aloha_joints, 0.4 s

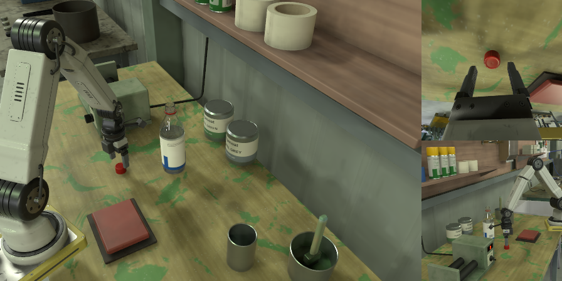R joints -24 30 120 0 30 24, 456 154 47, 0 0 -100, 0 -100 0, 56. Camera -42 -631 799, 61 51 -61, 64 -77 1
[-0.420, 0.524, 2.098, 0.000, 0.519, 0.420, 0.82]

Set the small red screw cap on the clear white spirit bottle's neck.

[-0.419, 0.598, 2.093, 0.000, 0.450, 0.419, 0.82]
